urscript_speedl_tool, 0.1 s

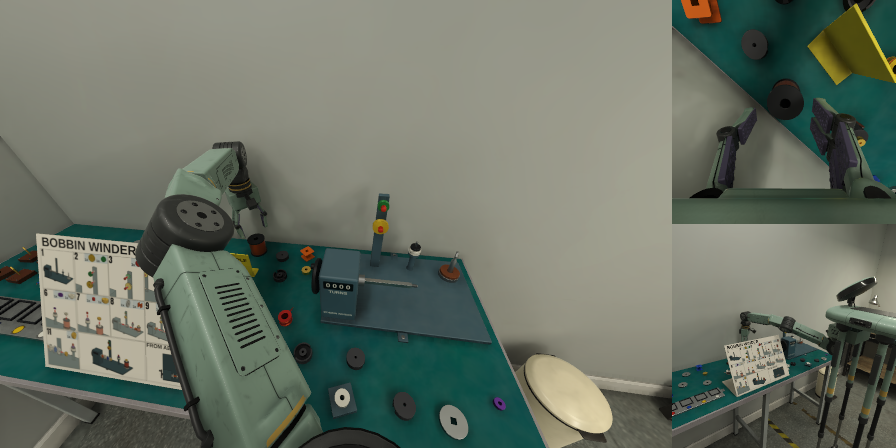R -278 446 603, 2 100 3, -79 3 -62, 70. Base. Camera 555, 0 58 81, 100 0 0

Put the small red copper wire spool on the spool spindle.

speedl(in_tool([0.000, 0.002, 0.061, 0.00, 0.00, 0.00]), a=5)
rq_move(106)
set_base([0.000, 0.000, 0.00])
